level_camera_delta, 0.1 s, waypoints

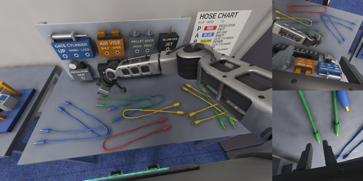R -194 466 342, -49 87 6, -12 0 -99, 25. L -136 9 264, 0 100 0, -99 0 -12, 110. Base. Head -7 52. Camera 513, 0 79 62, 100 0 0

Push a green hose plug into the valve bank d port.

R494532501500499500500 L500500500 B501500500 E500499
